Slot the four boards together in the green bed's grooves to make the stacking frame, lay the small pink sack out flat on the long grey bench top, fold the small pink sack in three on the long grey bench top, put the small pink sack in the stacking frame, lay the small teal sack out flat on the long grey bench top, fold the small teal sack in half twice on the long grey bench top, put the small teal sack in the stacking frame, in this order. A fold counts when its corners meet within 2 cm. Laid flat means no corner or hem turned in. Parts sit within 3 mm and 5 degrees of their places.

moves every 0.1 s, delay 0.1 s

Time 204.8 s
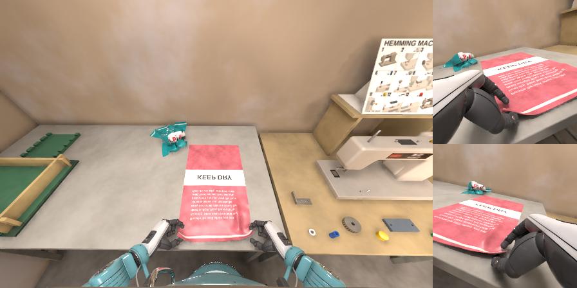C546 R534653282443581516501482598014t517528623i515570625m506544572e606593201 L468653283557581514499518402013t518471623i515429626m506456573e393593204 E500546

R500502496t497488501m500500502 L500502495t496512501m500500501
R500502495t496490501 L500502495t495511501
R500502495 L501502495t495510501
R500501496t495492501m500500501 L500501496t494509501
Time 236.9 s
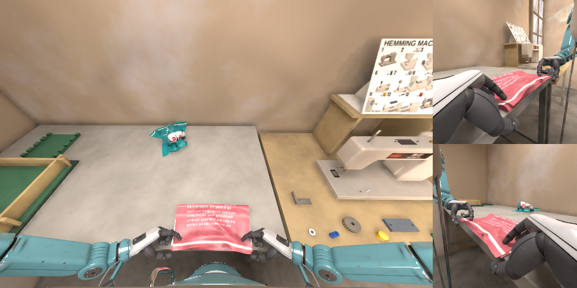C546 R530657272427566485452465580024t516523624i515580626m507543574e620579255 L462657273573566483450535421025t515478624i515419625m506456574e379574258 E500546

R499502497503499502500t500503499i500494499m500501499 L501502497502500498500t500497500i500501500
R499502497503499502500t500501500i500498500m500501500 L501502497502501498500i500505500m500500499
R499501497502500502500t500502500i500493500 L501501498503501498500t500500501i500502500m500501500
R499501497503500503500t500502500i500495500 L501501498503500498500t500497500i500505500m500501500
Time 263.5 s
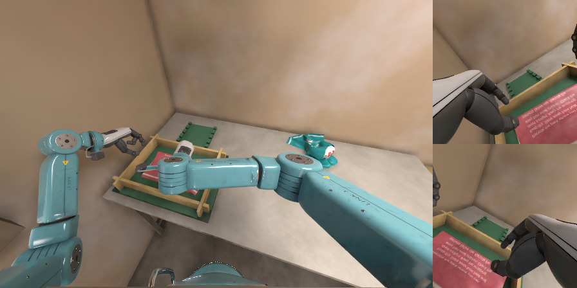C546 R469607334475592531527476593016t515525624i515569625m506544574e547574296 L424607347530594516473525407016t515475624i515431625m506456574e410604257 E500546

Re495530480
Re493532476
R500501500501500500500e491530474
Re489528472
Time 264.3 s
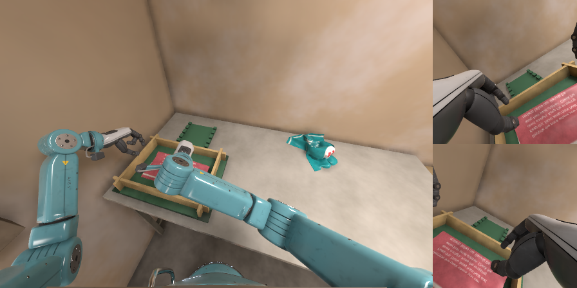C546 R469607334475592531527476593016t515525624i515569625m506544574e540596276 L424607347530594516473525407016t515475624i515431625m506456574e410604257 E500546

R500500500
hold
hold
hold
R508500499501499501500t500496500i500503500
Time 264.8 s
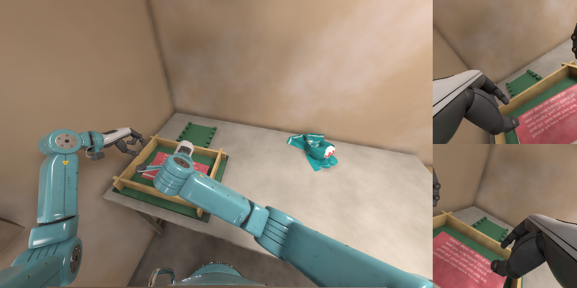C546 R469607334475592532527475593016t515525624i515569625m506544574e538598272 L424607347530594516473525407016t515475624i515431625m506456574e410604257 E500546

R519500498501498501500e526504507
R533500496502496502500e546503513 L501500500
R544499495503495503500e558505508
R549500493503494504500e562508496
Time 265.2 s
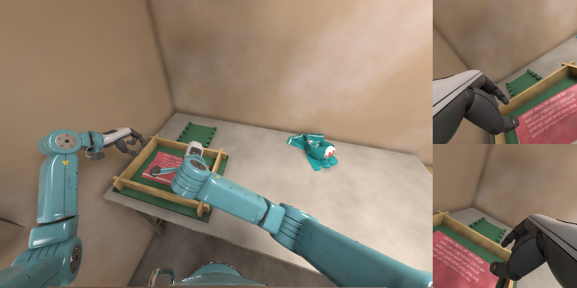C546 R479607333472590533524473593021t515522624i515572625m506544574e548599274 L424607347530594516473525407016t515475624i515431625m506456574e410604257 E500546

R551500493503494504500e560509486
R551499493504494504500e559508478
R551499493504494504500
R550499494504494503500
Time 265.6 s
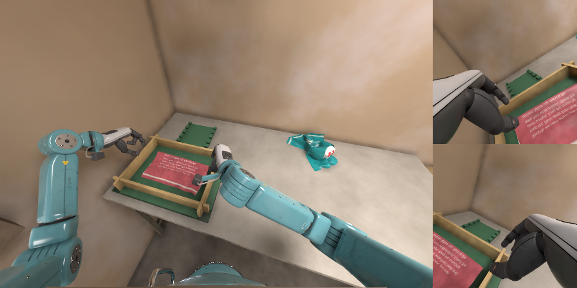C546 R500606330463586535517469594022t515521624i515572625m506544574e574603270 L424607347530594516473525407016t515475624i515431625m506456574e410604257 E500546

R550500495504494503500
R551500494504494504500e565478472
R551499494504494504500e564469470
R551499494504494504500
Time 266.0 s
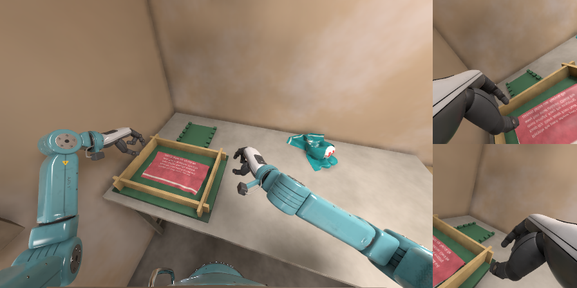C546 R521605327456582537510464593022t515521624i515572625m506544574e600598258 L424607347530594516473525407016t515475624i515431625m506456574e410603257 E500546

R550499494504494504500
R549500494503494504500
R547499494503494503500
R541499495503495503500
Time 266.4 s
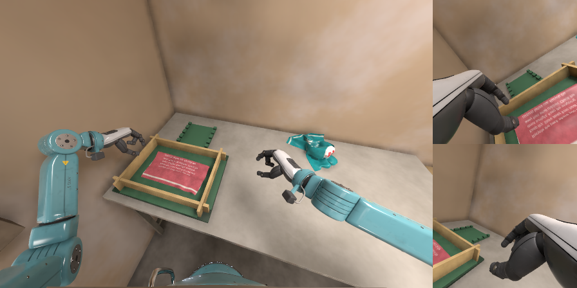C546 R539605325449578537505460592022t515521624i515572625m506544574e623581244 L424607347530594516473525407016t515475624i515431625m506456574e410604257 E500546

R533500496503496502500
R522500497502497502500
R513500498
R506500499
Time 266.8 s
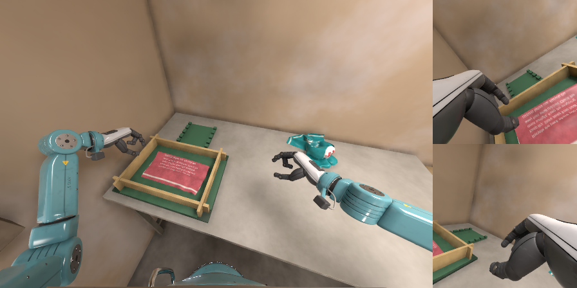C546 R554605323444574536501457590022t515521624i515572625m506544574e632566234 L424607347530594516473525407016t515475624i515431625m506456574e410604257 E500546

hold
hold
hold
B500498499
B500492497
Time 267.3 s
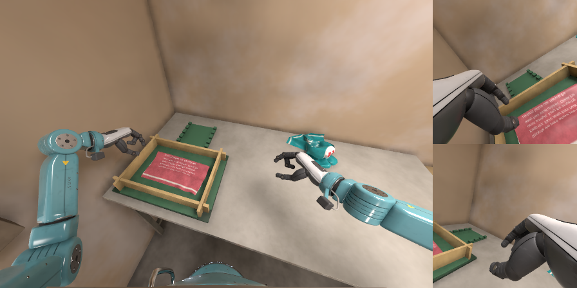C546 R555605323444574536501457590022t515521624i515572625m506544574e632565233 L424607347530594516473525407016t515475624i515431625m506456574e410604257 E500546

B499484495
B498475492
B497466489
B497459487
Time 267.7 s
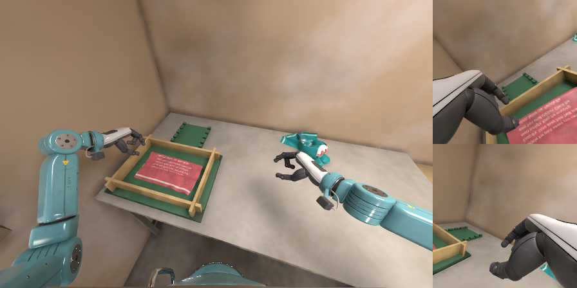C546 R555605323444574536501457590022t515521624i515572625m506544574e633565233 L424607347530594516473525407016t515475624i515431625m506456574e410604257 E500546

B497453485
B496447483
B495441481
B495437479
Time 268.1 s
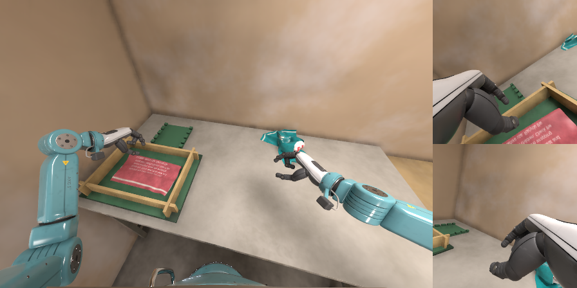C546 R555605322444574536501457590022t515521624i515572625m506544574e633565233 L424607347530594516473525407016t515475624i515431625m506456574e410604257 E500546

B494435478
B494433478
B494431478
B495431478
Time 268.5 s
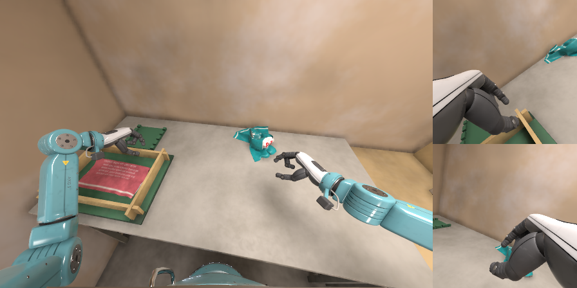C546 R555605323444574536501457590022t515521624i515572625m506544574e628565235 L424607347530594516473525407016t515475624i515431625m506456574e406604256 E500546

B495433478
B495435478
B495438480
B495442481
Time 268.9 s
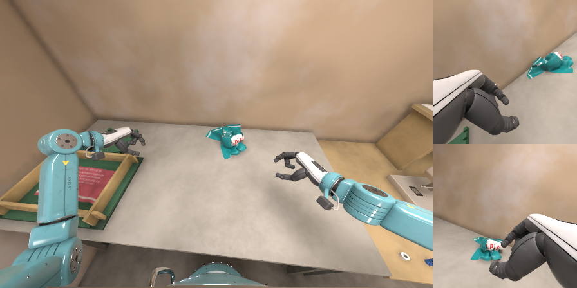C546 R555605323444574536501457590022t515521624i515572625m506544574e629565235 L424607347530594516473524407016t515475624i515431625m506456574e406604256 E500546

B495448483
B496454485
B497461487
B498468490
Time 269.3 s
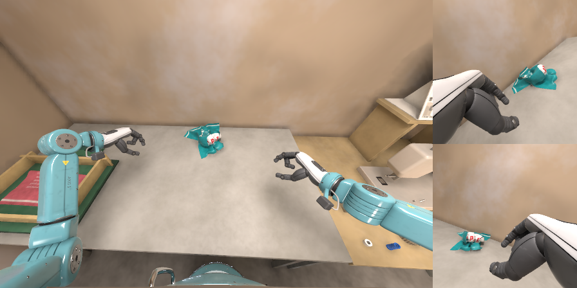C546 R555605323444574536501457590022t515521624i515572625m506544574e630565234 L424607347530594516473524407016t515475624i515431625m506456574e407604257 E500546

B499476492
B499485495
B499494498
hold
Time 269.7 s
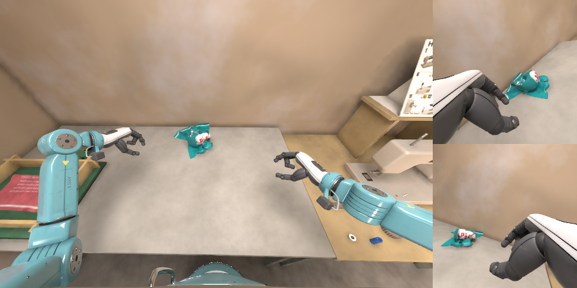C546 R555605323443574536501457590022t515521624i515572625m506544574e632565233 L424607347530594516473524407016t515475624i515431625m506456574e409604257 E500546

hold
hold
hold
hold
